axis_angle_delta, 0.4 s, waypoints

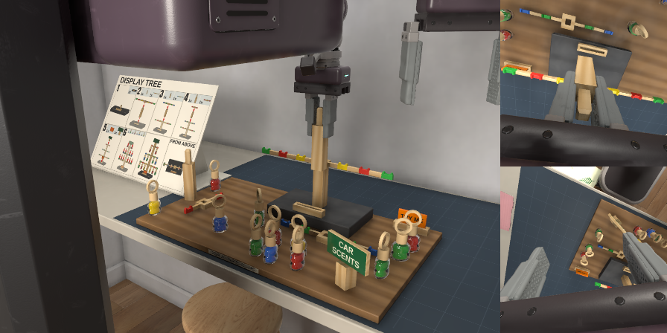R 275 -275 341, 0 0 -100, -56 83 0, 94. L 442 -3 222, 0 -1 -100, -5 100 -1, 23. Base. Camera -295 -415 432, 74 59 -32, 62 -78 -1

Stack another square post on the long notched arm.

right position: 0.0 0.0 0.0
left position: 4.2 1.6 4.0; rotation: 0.16 0.04 -0.99 2.1; gripper: 0.0
base: 0.0 0.0 0.0
